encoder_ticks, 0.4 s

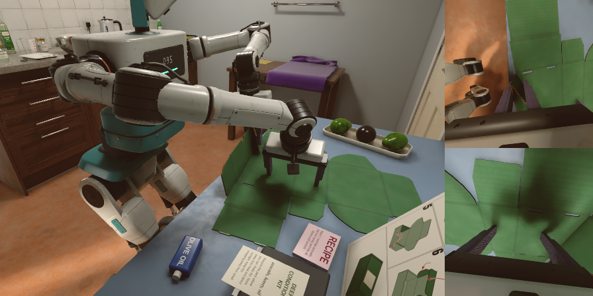R joints 97 24 -110 71 -52 57 -57, 560 -34 19, 0 50 -87, -100 0 0, 121. L joints 104 32 -103 118 -92 79 -3, 407 95 40, 17 0 -99, 99 1 17, 25. Torso joints 258. Base. Camera 611 -673 438, -34 81 -48, 92 39 1
3152,2326,793,2858,1452,2694,1404,121,3230,2407,879,3393,1003,2949,2013,25,258,0,0,2048

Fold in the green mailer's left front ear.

3140,2323,785,2864,1443,2673,1411,121,3230,2410,879,3391,1003,2947,1994,22,257,0,0,2048
